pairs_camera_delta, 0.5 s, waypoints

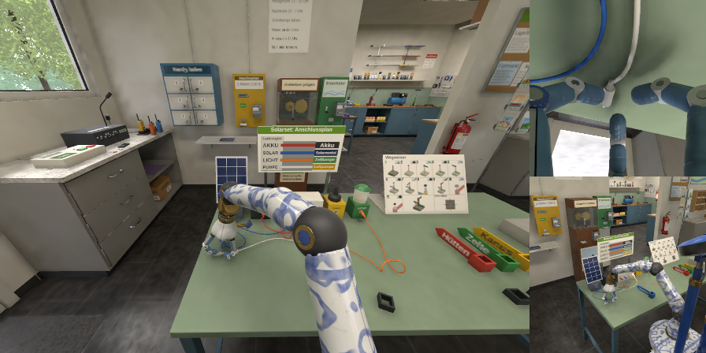R -163 282 657, -21 92 34, -8 33 -94, 30, tips 0 -23 132, 20 12 132, -20 11 133. Base. Camera 1328, 0 -90 -45

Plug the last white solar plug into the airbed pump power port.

position x=+1 y=-3 z=+0 rotation rx=-0.6 ry=+30.4 rz=+16.4 grip=-1 thumb thumb_x=+0 thumb_y=+0 thumb_z=+0 index index_x=+0 index_y=+0 index_z=+0 middle middle_x=+0 middle_y=+0 middle_z=+0 | base forward=+0 left=+0 turn_left=+0.0
